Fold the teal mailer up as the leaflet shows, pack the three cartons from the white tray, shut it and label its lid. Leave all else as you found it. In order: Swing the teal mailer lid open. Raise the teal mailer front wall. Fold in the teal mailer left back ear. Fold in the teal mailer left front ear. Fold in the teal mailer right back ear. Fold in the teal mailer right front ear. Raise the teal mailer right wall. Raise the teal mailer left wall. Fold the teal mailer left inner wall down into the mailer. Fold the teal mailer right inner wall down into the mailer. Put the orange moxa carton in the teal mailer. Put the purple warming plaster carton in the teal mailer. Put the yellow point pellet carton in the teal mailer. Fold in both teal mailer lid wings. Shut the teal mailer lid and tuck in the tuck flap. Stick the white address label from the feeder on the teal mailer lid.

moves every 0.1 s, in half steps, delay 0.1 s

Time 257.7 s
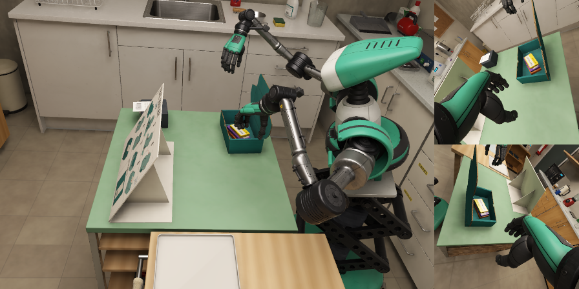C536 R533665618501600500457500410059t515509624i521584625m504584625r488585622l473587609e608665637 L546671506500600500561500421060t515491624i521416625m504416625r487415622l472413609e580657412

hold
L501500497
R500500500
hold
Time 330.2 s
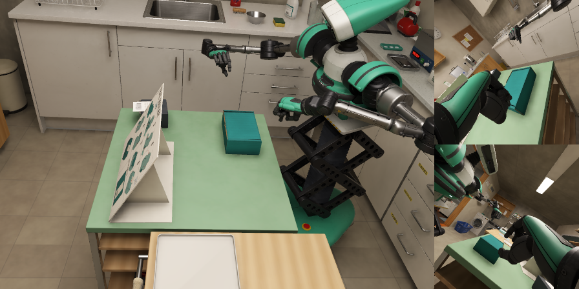C536 R527679636535559427525419447015t515525624i515568625m506544575r490540566l479539560e582675699 L577676536477595521569531434000t521455581i517452624m506457574r490460566l478461559e678640473

B476452540
B476449541
B475448543
B475448543
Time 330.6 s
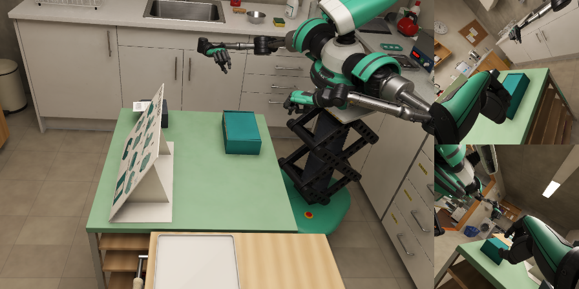C536 R526679644543559432531419450015t515525624i515568625m506544575r490540566l479539560e574675711 L588676549475595518576531443000t521455581i517452624m506457574r490460566l478461559e695640498

B475448543
B475447542
B475449542
B476451541
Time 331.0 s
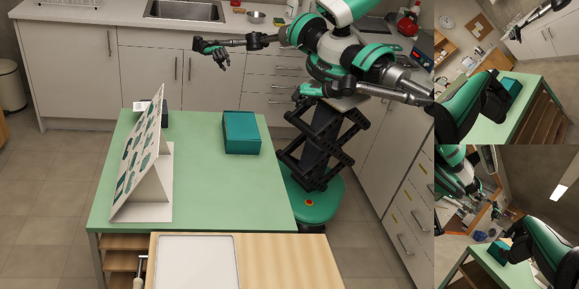C536 R525679651551559438537419454015t515525624i515568625m506544575r490540566l479539560e564675724 L598676565473595515582531452000t521455581i517452624m506457574r490460566l478461559e710640527

B477453539
B478455537
B480458534
B482462531
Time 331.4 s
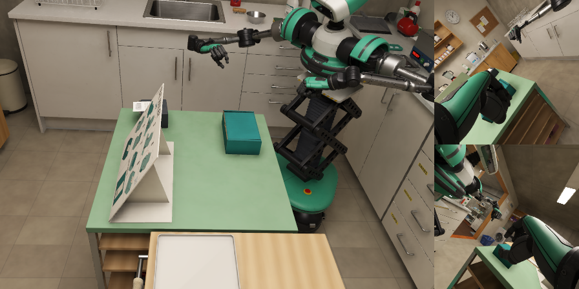C536 R523679657558559444542419458015t515525624i515568625m506544575r490540566l479539560e554675735 L605676580471595512587531462000t521455581i517452624m506457574r490460566l478461559e721640555

B483466528
B485471525
B487475521
B490480516
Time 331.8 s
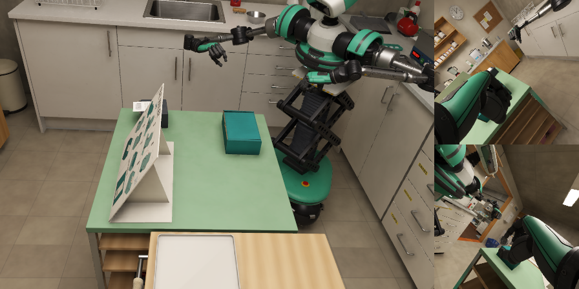C536 R521679662562559448545419462015t515525624i515568625m506544575r490540566l479539560e545675741 L609676591470595510590531468000t521455581i517452624m506457574r490460566l478461559e727640576

B492485512
B495491508
B498495504
B501496503
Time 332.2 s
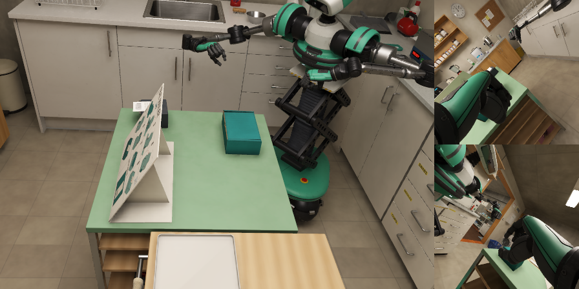C536 R520679664564559450546419463015t515525624i515568625m506544575r490540566l479539560e541675744 L610676596470595509591531471000t521455581i517452624m506457574r490460566l478461559e729640586

B503492506
B506486511
B509479516
B512472521
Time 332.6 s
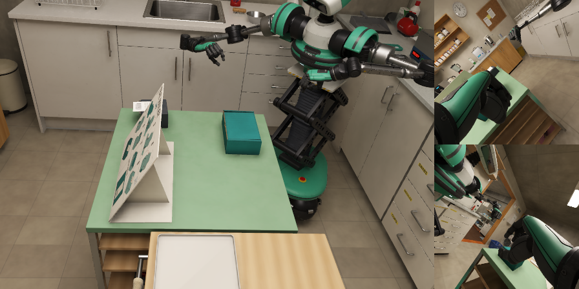C536 R517679662564559452547419464015t515525624i515568625m506544575r490540566l479539560e537675744 L609676596470595508591531473000t521455581i517452624m506457574r490460566l478461559e728640589

B514466527
B516461531
B519455535
B521450539
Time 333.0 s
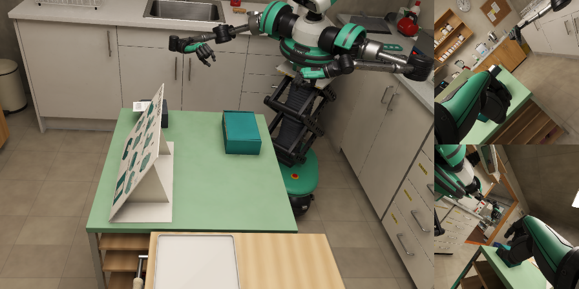C536 R505679658568559457550419468015t515525624i515568625m506544575r490540566l479539560e520675741 L601676599469595506593531481000t521455581i517452624m506457574r490460566l478461559e722640600

B524445543
B525442546
B527438549
B528435551
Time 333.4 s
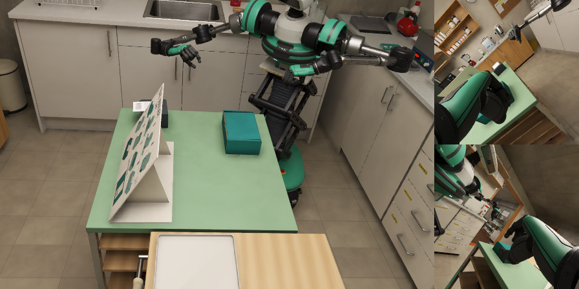C536 R490679650572559464553419474015t515525624i515568625m506544575r490540566l479539560e493675734 L592676602469595502595531491000t521455581i517452624m506457574r490460566l478461559e710640618

B530432553
B531431554
B531430555
B531429556
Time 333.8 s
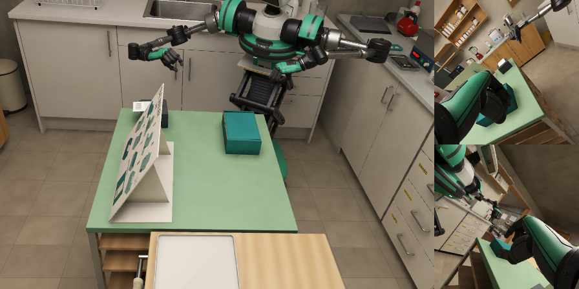C536 R467679635577559477557419483015t515525624i515568625m506544575r490540566l479539560e460675720 L575676605469595497595531507000t521455581i517452624m506457574r490460566l478461559e692640638

B531430556
B531431555
B530432554
B529433552
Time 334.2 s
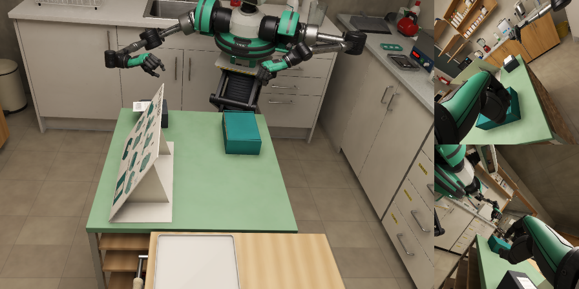C536 R451679620580559488558419491015t515525624i515568625m506544575r490540566l479539560e429675700 L562676605470595493593531520000t521455581i517452624m506457574r490460566l478461559e670640656

B528436550
B526439547
B525443545
B523447541
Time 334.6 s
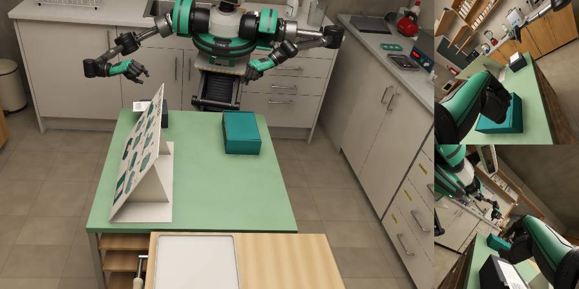C536 R435679599581559501559419500015t515525624i515568625m506544575r490540566l479539560e403675678 L547676603471595488589531534000t521455581i517452624m506457574r490460566l478461559e648640669

B521452538
B518457534
B515463529
B512469524
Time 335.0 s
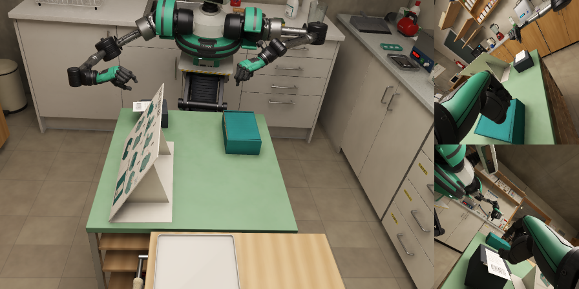C536 R426679584580559510559419507015t515525624i515568625m506544575r490540566l479539560e385675658 L537676599473595485585531544000t521455581i517452624m506457574r490460566l478461559e630640676

B510475520
B508481515
B505488509
B502494504
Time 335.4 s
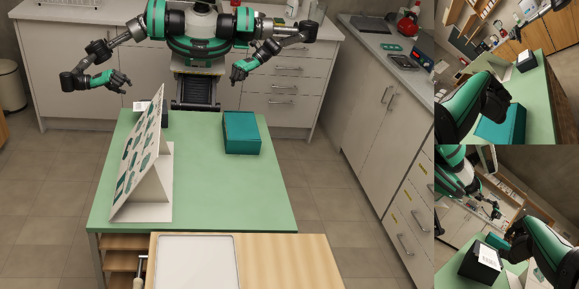C536 R422679577580559514558419510015t515525624i515568625m506544575r490540566l479539560e377675647 L533676598474595484582531548000t521455581i517452624m506457574r490460566l478461559e620640680

hold
hold
hold
hold
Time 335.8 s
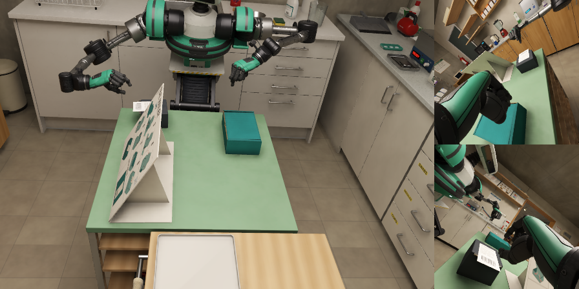C536 R423679577579559514558419510015t515525624i515568625m506544575r490540566l479539560e376675646 L533676598473595484582531548000t521455581i517452624m506457574r490460566l478461559e619640680

R498540494
R497576493500498500500
R499596492500496500500
R496586491500496500500
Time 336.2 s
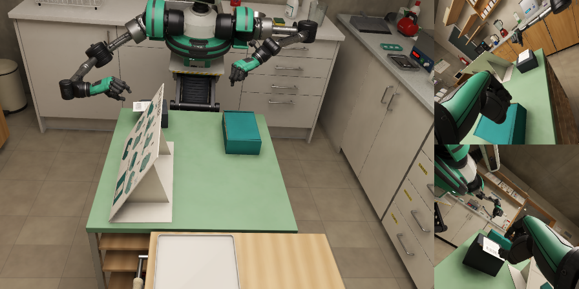C536 R422689575580559515558419510015t515525624i515568625m506544575r490540566l479539560e378677645 L533676598474595484582531548000t521455581i517452624m506457574r490460566l478461559e619640680

R498556494
R499522498
hold
hold
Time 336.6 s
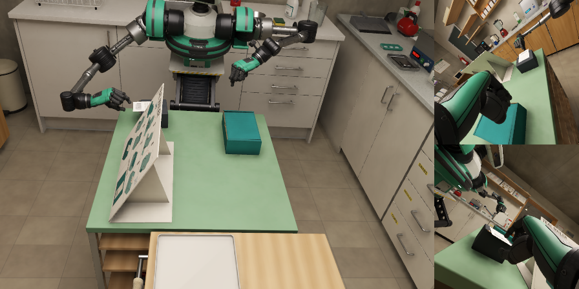C536 R422698574579559516558419511015t515525624i515568625m506544575r490540566l479539560e382681641 L533676598474595484582531548000t521455581i517452624m506457574r490460566l478461559e619640680

R516502502t500502500i500498500
R533504502500498500500t500503500i500497500e498502505
R543506505t501512497i501488497m500500497r500501498l500501498
R538504504t500501500i500499500m500500499r500501500l500501500
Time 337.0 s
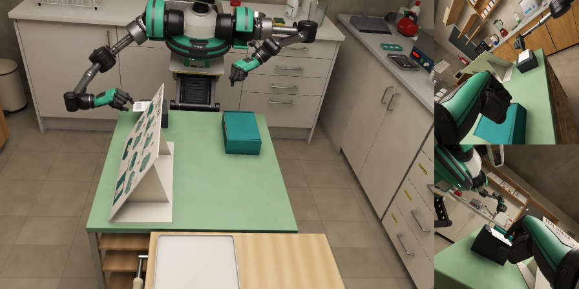C536 R426698575579559517558419511012t515528624i515566625m506544574r490540566l479539559e382681642 L533676598474595484582531548000t521455581i517452624m506457574r490460566l478461559e619640680

R523504504t501508498i501493498m500500499r500501499l500500499
R510502503t499496502i499504502m500500502r500500501l500500501
Rt500502500i500498500m500500501
Rt500508498i501491498m500500497r500500498l500500498
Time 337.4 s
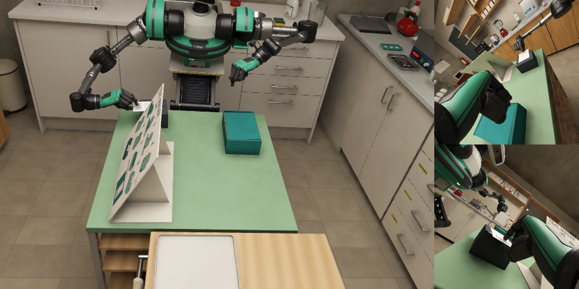C536 R430699575579559517558419512005t515532624i516562625m506544574r490540565l479539559e382682643 L533676598473595484582531548000t521455581i517452624m506457574r490460566l478461559e619640680

Rt500501500i500499500m500500501r500500501l500500501
Rt500501501i500500501m500500501l500500501
Ri499506502
Rt499502501
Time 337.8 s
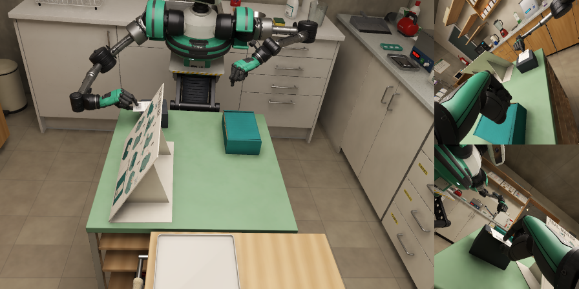C536 R430699575579559517558419512001t515535624i516560625m506544574r490540566l478539560e382682643 L533676598473595484582531548000t521455581i517452624m506457574r490460566l478461559e619640680

Rt499503500
Rt500504500
Rt500504500
Rt500504500
Rt500504500
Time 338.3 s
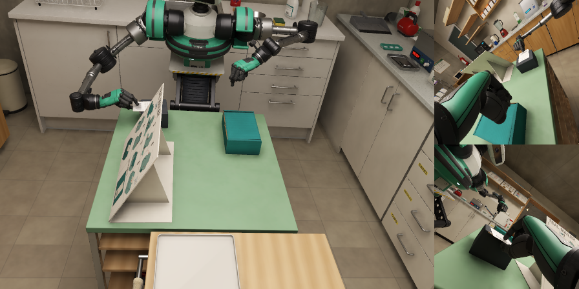C536 R430699575579559517558419512000t515539624i516562626m506544574r490540566l478539560e382682643 L533676598473595484582531548000t521455581i517452624m506457574r490460566l478461559e619640680

Rt501505498i501493498r500500499
Rt502516493i503480493m500500497r500500497l501500498
Rt500501500i500499500m500500501r499500500l501500500
Rt501510496i502489496m500500499r500500499l500500499
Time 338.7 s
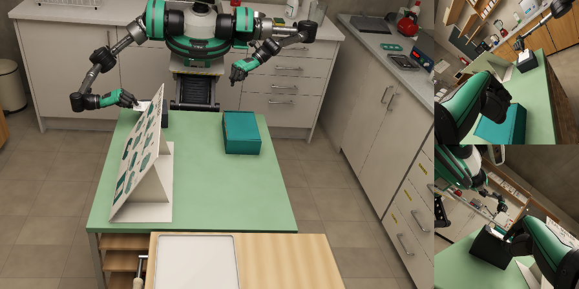C536 R430699575579559517558419512000t515544623i516559625m506544573r490540565l479539559e382682643 L533676598473595484582531548000t521455581i517452624m506457574r490460566l478461559e619640680

Rt502521490i504478490m500500497r500501498l500500498
Rt504528485i506471485m500500497r500500497
Rm500500497r500500497l501501497
Rt503525487m500500497r500500497
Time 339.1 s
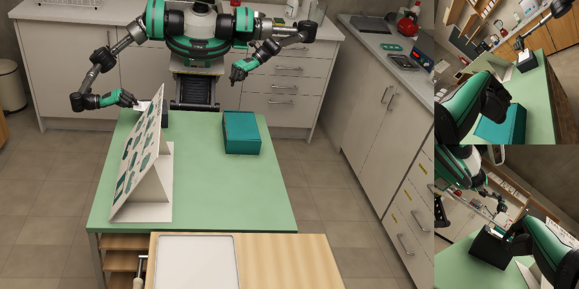C536 R431698575579559516557419512000t516547622i518558625m506544571r490541563l479539557e382682643 L533676598473595484582531548000t521455581i517452624m506457574r490460566l478461559e619640680

Rm500500497l501501498
Rm500500497r500500497l500500498
Rm500500497l500500498
R496502500m500500497r500501497l500500498
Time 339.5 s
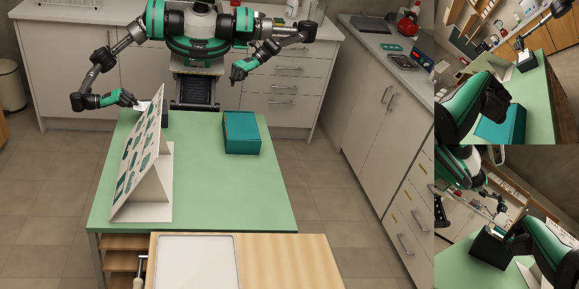C536 R431698575579558517557419512000t515547622i516558625m506544567r490541560l479541554e382682643 L533676598473595484582531548000t521455581i517452624m506457574r490460566l478461559e619640680

R483486496
R469468493m500501498l500501498
R467448494
R481440497m500501498r499501499
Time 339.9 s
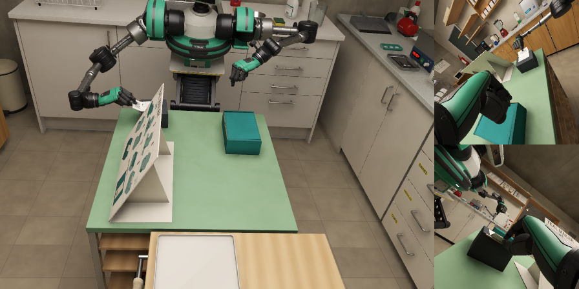C536 R428695575579559517558419511000t515548622i516557624m507544564r490541557l479541552e382681642 L533676598473595484582531548000t521455581i517452624m506457574r490460566l478461559e619640680

R493436499
R497436499e488476498
R497436499e488476498
R496436500e490478496
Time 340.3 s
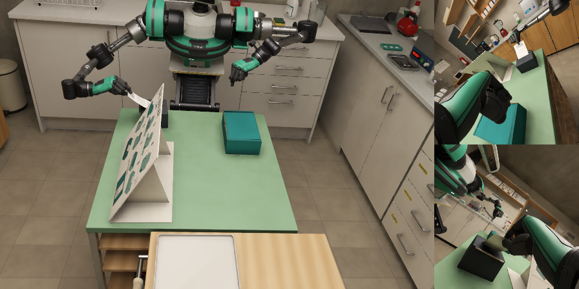C536 R425682574579559516558419512000t515548622i516557624m507545562r490542556l478542551e379677642 L533676598473595484582531548000t521455581i517452624m506457574r490460566l478461559e619640680

R494438500e491482495
R496442500e493482494
R497464499
R498486501
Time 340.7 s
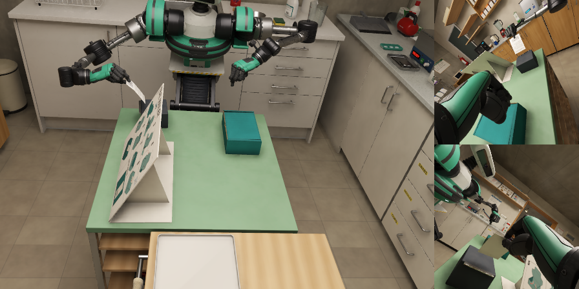C536 R424669574579559517558419512000t515548622i516557624m507545562r490542556l478542551e377673641 L533676598474595484582531548000t521455581i517452624m506457574r490460566l478461559e619640680

hold
R500502500
hold
hold
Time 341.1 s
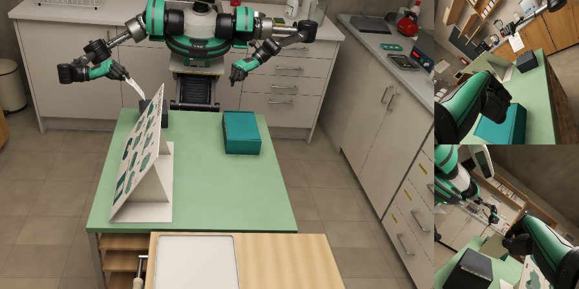C536 R424667574579559517558419512000t515548622i516557624m507545562r490542556l478542551e377672641 L533676598473595484582531548000t521455581i517452624m506457574r490460566l478461559e619640680

hold
hold
hold
R545502504 L520504479500506500500
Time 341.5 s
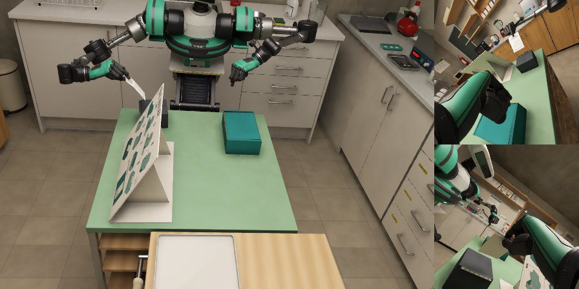C536 R424668574579559517558419512000t515548622i516557624m507545562r490542556l478542551e377672641 L533676598473595484582531548000t521455581i517452624m506457574r490460566l478461559e619640680

R588504510503504501500e509530512 L539508458499512503500
R613504513503506501500e520546512 L550510448499514503500
R610502512503506501500e526548507 L550510448501514502500
R608500511502506499500e524538501 L548508448501514502500
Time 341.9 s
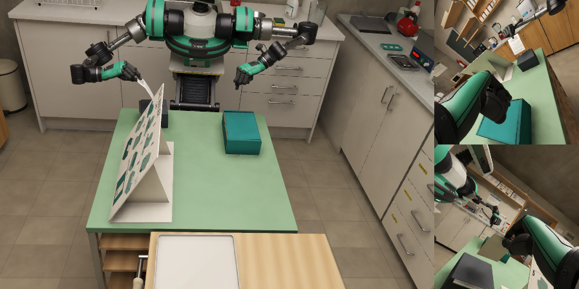C536 R438668576579559516559420510000t515548622i516557624m507545562r490542556l478542551e379677643 L539677591471595485584532543000t521455581i517452624m506457574r490460566l478461559e619641677

R608502511502506499500e519528499 L548510447499514503500
R608504513503506501500e520522496 L548510448498514501500
R610504512503506501500e522520491 L548508448498516501500
R610502512502508499500e525520488 L548508448500516500500
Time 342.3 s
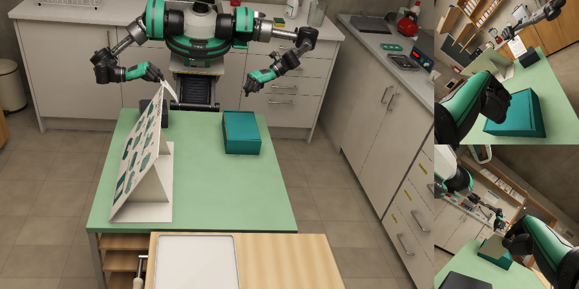C536 R460668578579560514560420506000t515548622i516557624m507545562r490542556l478542551e384684642 L549679581469594488588534534000t521455581i517452624m506457574r490460566l478461559e618645668

R608502513502508499500e528520484 L548510447501514502500
R608502513502506499500e530518479 L548510447499514503500
R608502513503506501500 L548510448498514501500
R608504511503508501500 L546510449500514500500
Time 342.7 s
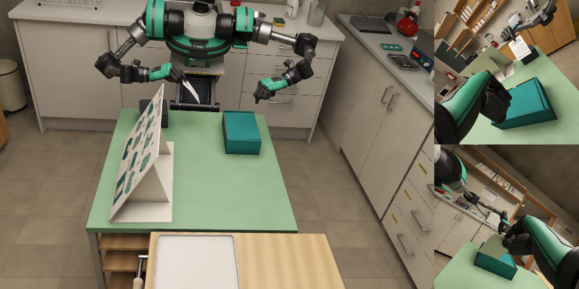C536 R483668581579560512560420502000t515548622i516557624m507545562r490542556l478542551e390687638 L559680570466594491590535524000t521455581i517452624m506457574r490460566l478461559e615649657

R608502511502508499500 L548508448500514500500
R608502511502506499500 L548510447498514501500
R610502510503506501500e546502464 L548508447498514501500
R610504506503508501500e549498461 L548510447500514500500
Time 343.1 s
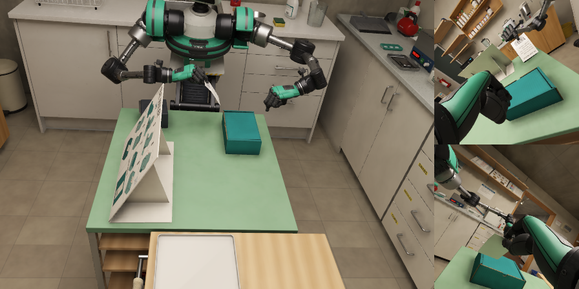C536 R505668583579560510561420498000t515548622i516557624m507545562r490542556l478542551e399690632 L569682560464593495592537514000t521455581i517452624m506457574r490460566l478461559e609652644

R606504496503508501500e557496460 L545508452500514500500
R598508472502508499500e571496457 L529506469
R588508446500508500500
R573512424501506502500
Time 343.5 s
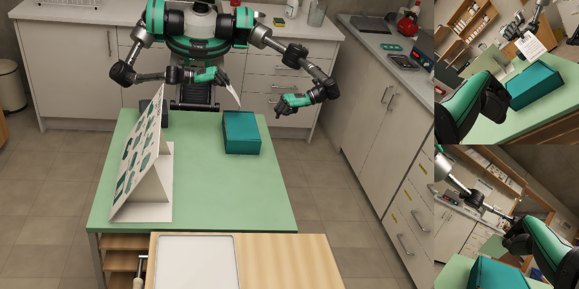C536 R526669581579561508561421494000t515548622i516557624m507545562r490542556l478542551e411689624 L577683551462592498592538506000t521455581i517452624m506457574r490460566l478461559e598651629

R559512410501506502500
R550512398503506501500e576468459
R543512403503506501500t505523487r500501499e573462462
R527508438e547472477
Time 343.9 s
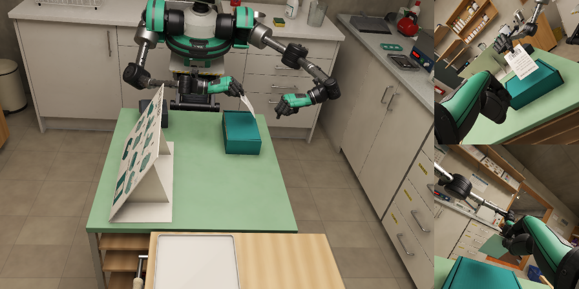C536 R540671564579561507561422491000t515548622i516557624m507545562r490542556l478542551e428685615 L578683551463593498593537506000t521455581i517452624m506457574r490460566l478461559e598651629

R510504477498504501500
R500502496
hold
hold
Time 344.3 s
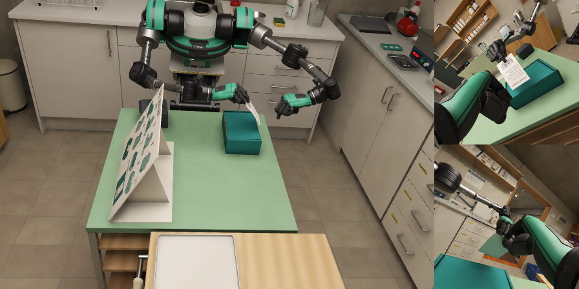C536 R543672556579562505562422490000t515548622i516557624m507545562r490543556l478542551e434682612 L578683551463593498593537506000t521455581i517452624m506457574r490460566l478461559e598651629

R494516496497496499500 L489508504
R486530493496490500500 L478512511
R486540493496490500500 L474514515
R490538496496494500500 L474512515
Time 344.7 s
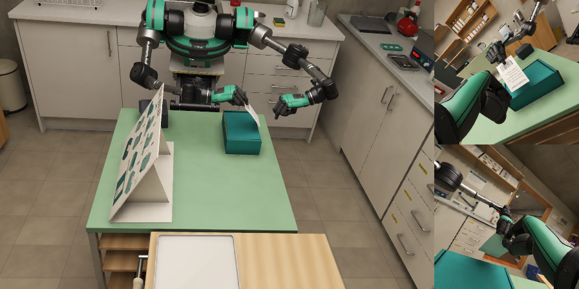C536 R542675555579561507562422493000t515548622i516557624m507545562r490543556l478542551e435682613 L575684551463593498593537506000t521455581i517452624m506457574r490460566l478461559e600652630

R486538497 L471512514
R480536499 L471512514
R477536501 L473512513
R477534501t505523488 L471514514e512498515
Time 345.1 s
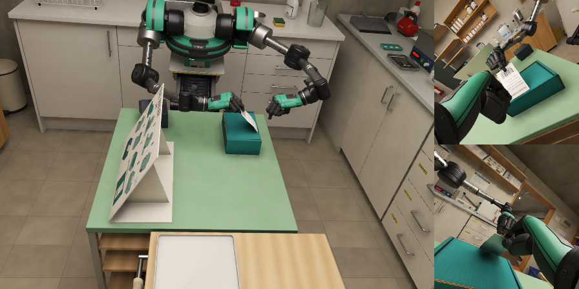C536 R539682555579561507562421496000t515548622i516557624m507545562r490543556l478542551e435685614 L570687554463593498593537506000t521455581i517452624m506457574r490460566l478461559e603655635

R478536500 L464520508e506502510
R482536498 L458528502
R485540500 L452534500
R489538500 L456534498
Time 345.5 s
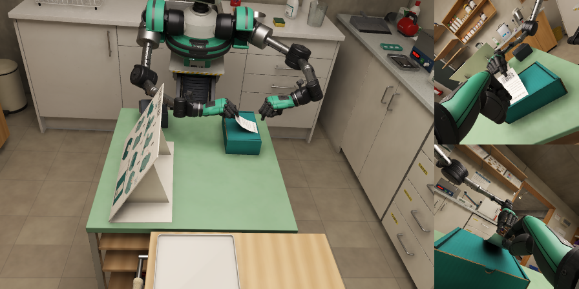C536 R535689555579561507562421496000t515548622i516556624m507545562r490543556l478542551e434688617 L563691556463593498593537506000t521455581i517452624m506457574r490460566l478461559e604656637

R494526500 L471534498
L489534500
L500532500
L500530500
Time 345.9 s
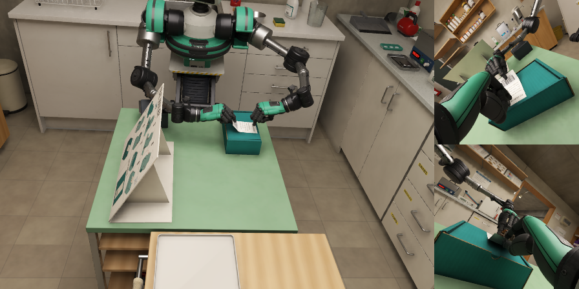C536 R533694554579561507562421496000t515547622i516556624m507545562r490543556l478542551e434689618 L556697555463593498593537506000t521455581i517452624m506457574r490460566l478461559e603659636

L500520500
hold
hold
hold
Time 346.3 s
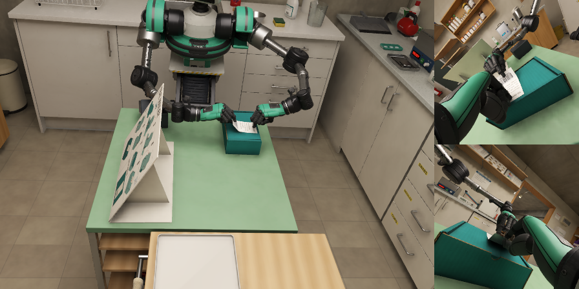C536 R533694554579561507562421496000t515548622i516556624m507545562r490543556l478542551e434689618 L557699555462592497592538506000t521455581i517452625m506457574r490460566l478461559e603660636

R500498500t504518491i504479490 L500514500
R500496500t501506498i501493498 L499512498
R500494500t500499500i500501500 L499510498
R495494498t500499500
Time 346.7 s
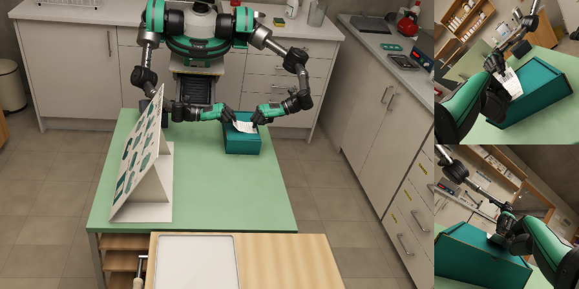C536 R533694555579561507562421496000t515547622i516557624m507545562r490543556l478542551e434689618 L557699555462593497592538506000t521455581i517452625m506457574r490460566l478461559e603660636

R473492498498506505500t500498500i500502500
R450488498497514510500t500498500e433502510
R439476505499520513500t500492500i499506500m500500502r500499501l500499501 Li500503499
R443460514499520513500t500481500i499512500r500499502l501498503 L499506503i501504499
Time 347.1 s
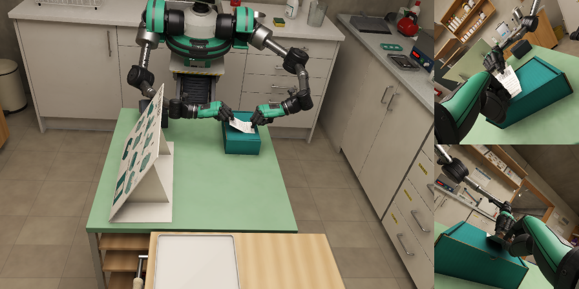C536 R529692554577564503564424494000t515543623i516559625m507545562r490543556l478542551e427689619 L556700555462593498592538506000t521455581i516446626m506457574r490460566l478461559e602660636

R455452522496520512500t500478500m500499507r500498506l501498505 L493494503i501504499
R462450524496520512500t500480500i499505501m500499508r500499504 L484484502i501504499
R463448526498518512500t500487500i500500501m500499508 L467482498i501505498
R461446526498518512500m500499504r500500502l500500502 L456494498i500502499e497492493
